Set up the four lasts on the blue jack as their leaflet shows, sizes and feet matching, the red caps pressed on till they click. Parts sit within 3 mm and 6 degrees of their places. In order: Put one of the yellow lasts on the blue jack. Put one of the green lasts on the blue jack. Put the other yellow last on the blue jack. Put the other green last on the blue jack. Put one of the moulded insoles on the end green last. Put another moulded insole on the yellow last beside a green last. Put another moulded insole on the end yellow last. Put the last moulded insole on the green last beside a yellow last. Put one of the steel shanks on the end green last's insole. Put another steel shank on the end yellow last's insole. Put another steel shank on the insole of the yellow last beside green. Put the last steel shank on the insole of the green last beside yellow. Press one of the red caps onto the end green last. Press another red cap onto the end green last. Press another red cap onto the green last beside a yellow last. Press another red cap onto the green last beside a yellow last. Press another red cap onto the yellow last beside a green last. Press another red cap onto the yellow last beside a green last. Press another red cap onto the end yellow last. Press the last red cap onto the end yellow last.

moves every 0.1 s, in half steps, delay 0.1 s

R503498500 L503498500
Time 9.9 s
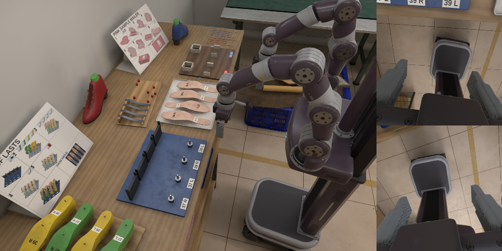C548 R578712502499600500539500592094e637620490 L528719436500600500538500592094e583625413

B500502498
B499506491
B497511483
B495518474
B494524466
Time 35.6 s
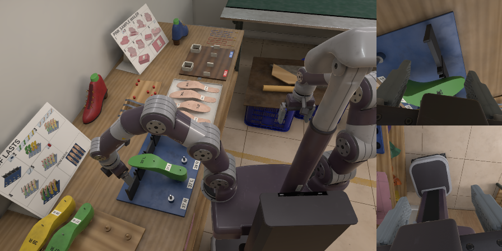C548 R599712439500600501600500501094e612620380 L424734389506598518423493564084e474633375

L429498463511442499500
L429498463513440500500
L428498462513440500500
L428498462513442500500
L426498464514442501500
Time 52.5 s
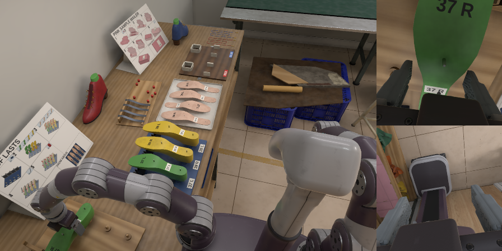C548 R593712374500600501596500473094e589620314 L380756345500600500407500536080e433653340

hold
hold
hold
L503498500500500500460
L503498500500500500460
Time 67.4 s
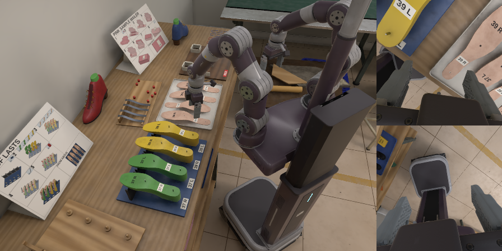C548 R594712526499600500588500548094e633620479 L498736478493600497475501597079e535625448

hold
hold
hold
hold
hold
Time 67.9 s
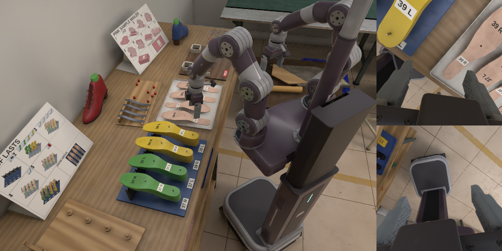C548 R594712525499600501588500548094e633620479 L497736478493600497475501597079e535626448

L506504512500502500496
L510508532500506503500
L514514547500508503500
L519518559500510503500
L524524581501514506500
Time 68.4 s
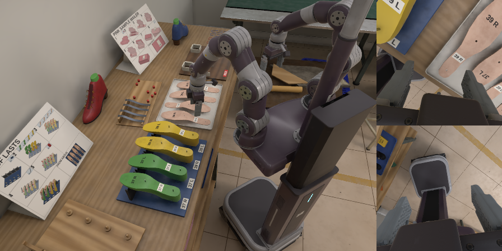C548 R594712525499600501588500548094e633620479 L499738484492600497479501598075e534627452

L529530598502518507500
L533534609502520507500
L534534614502522507500
L535534616504522508500
L535534616504522508500
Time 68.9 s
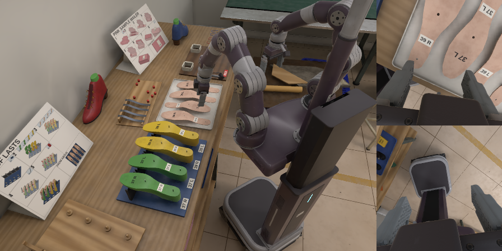C548 R594712525499600501588500548094e633620479 L507747514485599499497501600075e536639474

L535534616504520508500
L534534614502520507500
L533534612502520507500
L531532605505520507500
L527526588503518505500
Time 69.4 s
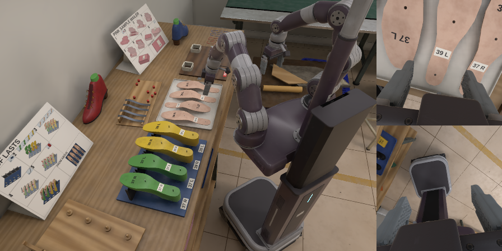C548 R594712526499600501588500548094e633620479 L515757544478598502515501599075e541656493

L520520570503514505500
L516514554505510504500
L511510537503508503500
L505504519
hold
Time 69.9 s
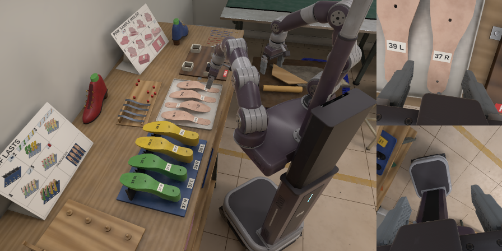C548 R594712525499600501588500548094e633620479 L520761560475597506525501597075e544667500

L500498500
hold
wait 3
L497498497
hold
hold
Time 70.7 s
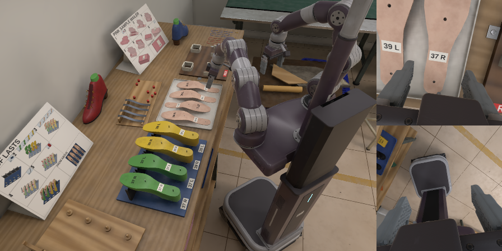C548 R594712525499600501588500548094e633620479 L519762560475597506526500597075e544667500

hold
L491506498500500500484
L482518501500498500500
L472534503
L471542505500498500500
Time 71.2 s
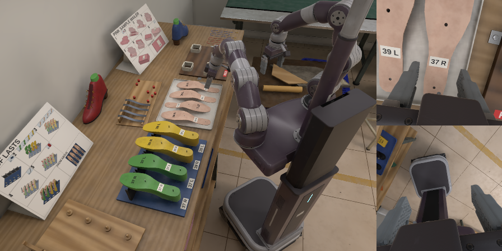C548 R594712525499600501588500548094e633620479 L516764561475597506525501597059e543669501

L482540501
L493532499
L500516497
hold
L501498498
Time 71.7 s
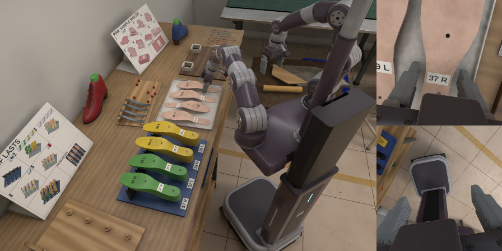C548 R594712525499600501588500548094e633620479 L513773561475597505524501597059e540677503

hold
L501498498500500500460
L501498498500500500460
L500498497500500500460
L500498497500500500490
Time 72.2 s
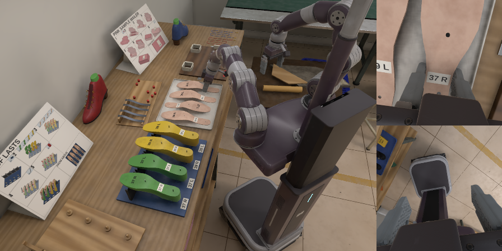C548 R594712525499600501588500548094e633620479 L513773561475597505524501597040e540677503

L500496497500500500490
L501484498500500500490
L500470497
L498452490
L493440474
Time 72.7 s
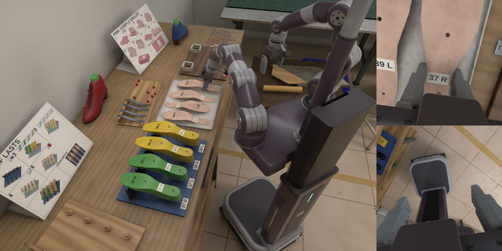C548 R594712526499600500588500548094e633620479 L513769561475597506524501597039e540674502

L482446439
L470458406
L462464387
L461464379
L461466379
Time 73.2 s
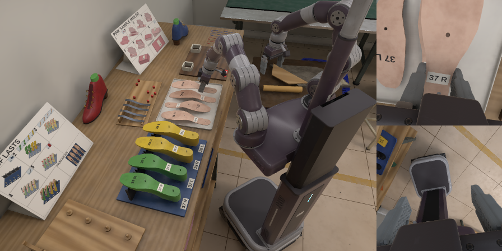C548 R594712525499600500588500548094e633620479 L507757541475597507524500597039e537655490

L461466379
L461466379497500500500
L461464379
L463464380
L464466379497500500500
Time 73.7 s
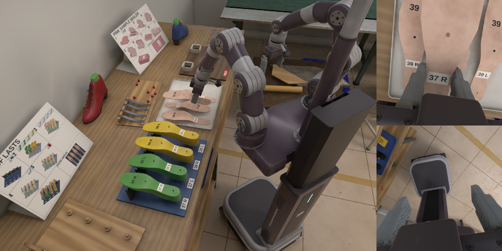C548 R594712525499600500588500548094e633620479 L496746506475597507525500597039e533635466

L464466379
L463466380
L461468379497500500500
L463472377
L463482377
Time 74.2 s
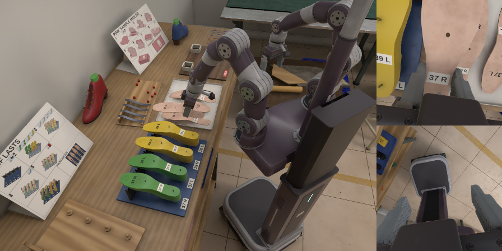C548 R594712525499600500588500548094e633620479 L487738474476597507526499597039e533626445

L463490377497500500500
L461494376
L460496375
L460498375
L461498373499500502500
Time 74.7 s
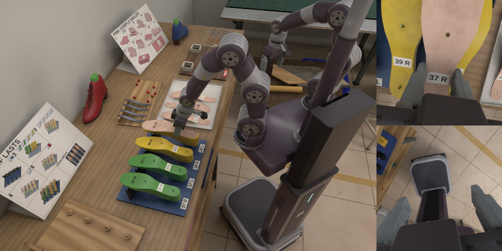C548 R594712525499600500588500548094e633620479 L478737445476597507526499597039e531623435

L462498372
L462500372496500502500
L462502375
L463504377
L463508380497500500500
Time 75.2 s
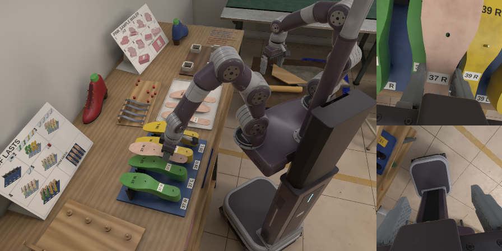C548 R594712525499600501588500548094e633620479 L468737412475597508527499596039e525626421

L465510384
L471510399
L477512420
L486516450
L493520477
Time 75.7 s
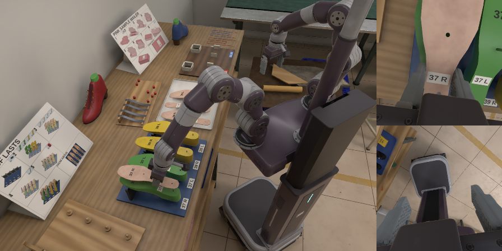C548 R593712525499600501588500548094e633620479 L460741385475597507527500596039e515634406

L498514493
hold
hold
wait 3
L503498503
hold
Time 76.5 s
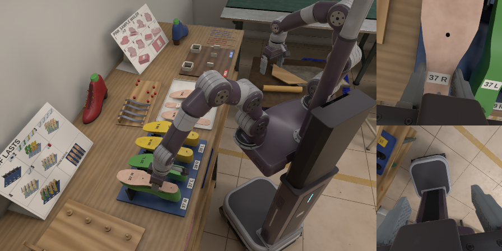C548 R593712525499600501588500548094e633620479 L459743384475597507527500596039e514636405

hold
hold
L506500499
L507504498
L508506499
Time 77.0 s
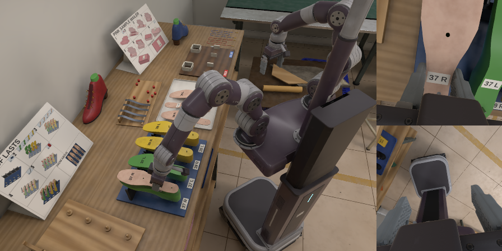C548 R593712525499600501588500548094e633620479 L460744384475597507527500596039e514636405

L508506499
hold
hold
hold
L502502501
L502504501
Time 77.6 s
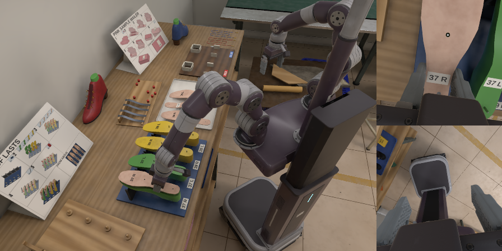C548 R593712525499600501588500548094e633620479 L461745384475597507527500596039e514636404

L502506501
L502506501
L502508501
L502510501
hold
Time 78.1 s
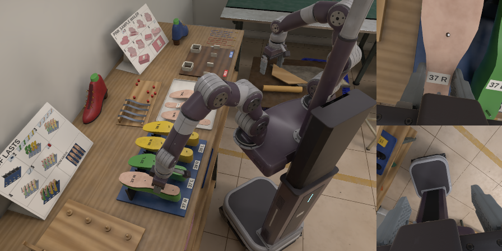C548 R594712525499600501588500548094e633620479 L461747384475597506526500596039e513637404

hold
hold
L502504501500500500536
hold
hold
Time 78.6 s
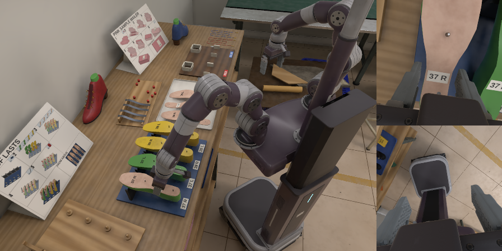C548 R594712525499600501588500548094e633620479 L461748384475597507527500596069e513638403

hold
L503490503
L503476503
L507462513498500499500
L513452531
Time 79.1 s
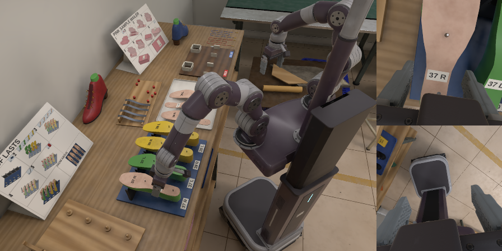C548 R593712525499600501588500548094e633620479 L461745384475597506527500596075e514637404

L523458560500500497500
L535476590499500494500
L542492611499500494500
L547500620499500494500
L549502621499500494500
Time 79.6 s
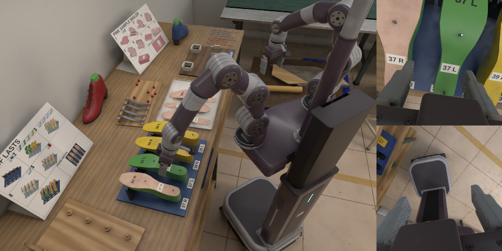C548 R593712525500600501588500548094e633620479 L470738409478598504526502597075e524627419

Re500502500 L549500621501500493500e520480552
L547500623502500494500
L547500623502500494500
L549500624501500493500
L547500623
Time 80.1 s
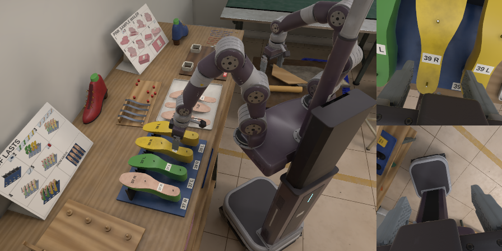C548 R594712525500600501588500548094e633620479 L480739438483598503526501597075e528624430

L547502623502500494500
L549502624501500493500
L549514621501500493500
L547534617502500494500
L541554608502500494500
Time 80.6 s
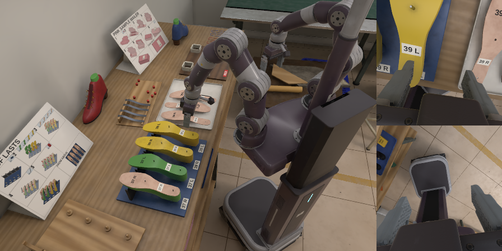C548 R594712525500600501588500548094e633620479 L491741471487599501525502597075e531625445

L537568597
L533572583504500495500
L528564567504500495500
L523548552
L516532534503502497500
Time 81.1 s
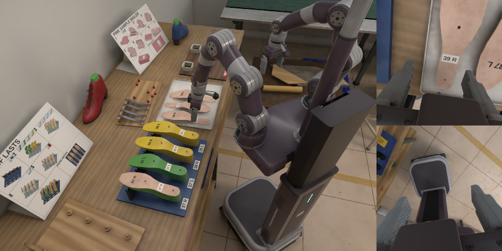C548 R593712526499600501588500548094e633620479 L500759494491600501525502597075e525639469

L509520520
L504508508
hold
hold
hold
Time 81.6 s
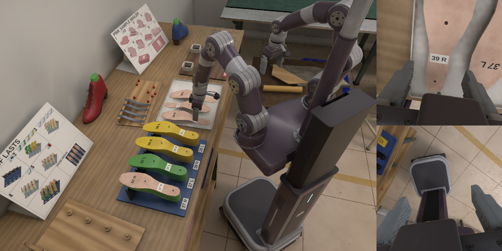C548 R594712525499600501588500548094e633620479 L501762497492600502525500597075e524641471

hold
hold
L503498497
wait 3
L496510499500498500484
L490520500
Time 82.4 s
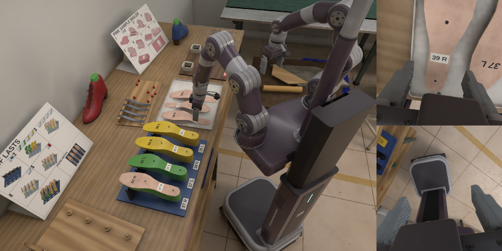C548 R594712525499600501588500548094e633620479 L501762497492600502525500597075e524641471

L489534501500498500500
L489542501502498501500
L494538501502498501500
L498526499
L501514498
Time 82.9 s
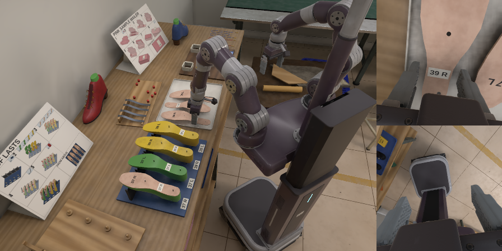C548 R593712525499600501588500548094e633620479 L498772497492600502523500597059e519650476

hold
hold
hold
L501498498500500500460
L501498498500500500460
L501498498500500500460
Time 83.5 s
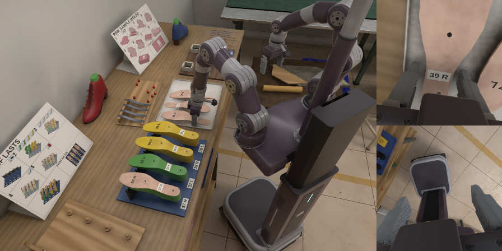C548 R594712525499600501588500548094e633620479 L498773497492600502523500597048e519650476

L501498498500500500490
L501490498500500500490
L501478498500500500490
L501458496
L499438489
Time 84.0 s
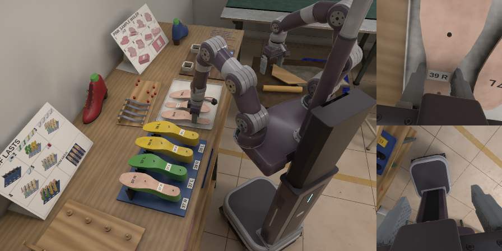C548 R593712525499600501588500548094e633620479 L498771497492600502523500597039e520649475

L493422471
L483412445
L474406427
L471404418
L469418408497502500500
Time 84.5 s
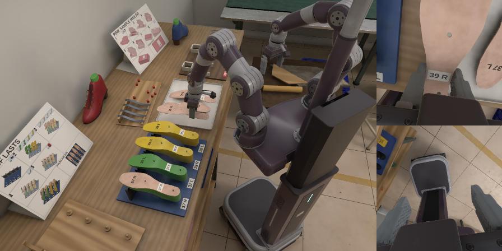C548 R594712525499600500588500548094e633620479 L495750488491600503524499597039e525633460

L463446396
L458472386
L456488380
L456500377
L456506380
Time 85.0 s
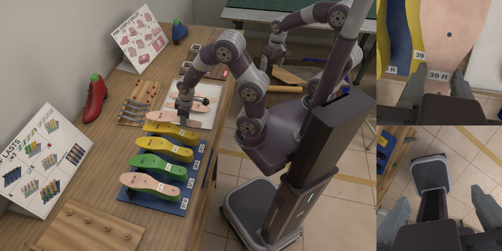C548 R594712525499600500588500548094e633620479 L484737456492600503525499597039e528625438

L463510390
L469512408497502500500
L477516433
L487522462
L495518483
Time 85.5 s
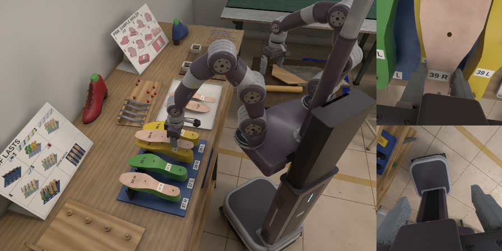C548 R593712525499600501588500548094e633620479 L476740434492600503526499597039e522627430

L499508494
hold
hold
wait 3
L502500501
hold
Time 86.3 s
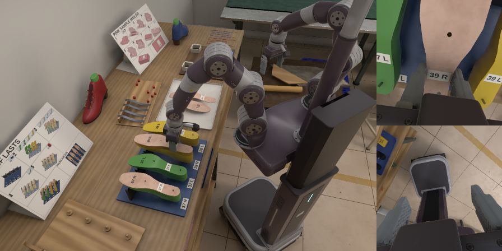C548 R593712525499600501588500548094e633620479 L475743432492600502525500597039e519628430

hold
hold
L502502501
L503508503499500502500
L503510503
L503508500
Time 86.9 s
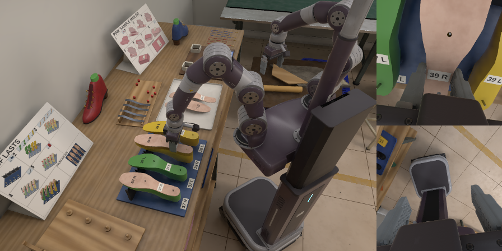C548 R593712525499600501588500548094e633620479 L475745432492600502526501597039e518629430

L501506498
L500506500
L502508501
L503510500
hold
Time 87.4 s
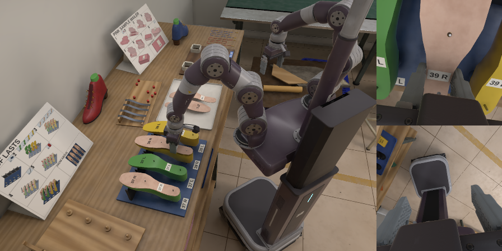C548 R594712525499600501588500548094e633620479 L475747432491600502526501597039e516630430

hold
hold
L503506500498500499536
hold
hold
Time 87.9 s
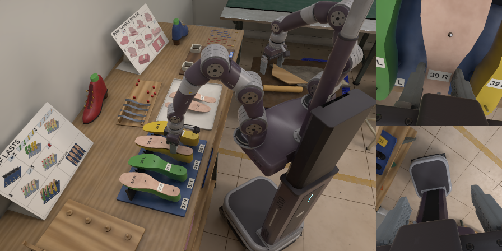C548 R594712525499600501588500548094e633620479 L475747432491600502526500597057e516630430

hold
L503494500
L503482500
L503468505
L510456523
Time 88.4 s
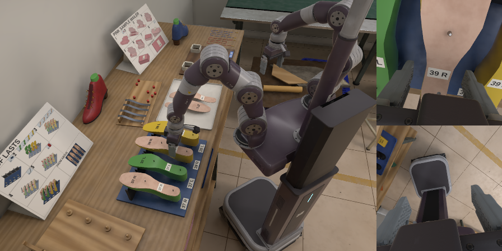C548 R593712525499600501588500548094e633620479 L475746432491600502526501597075e519629430

L518452545
L530468578500498500500
L538488605
L544498620501498498500
L546502624
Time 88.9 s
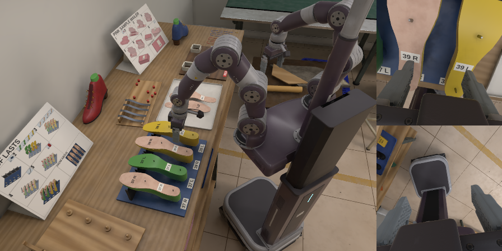C548 R594712525500600501588500548094e633620479 L481738448491600501524502597075e526625437

L546506624
L546510624
L544520623504498498500
L546532622
L546540622
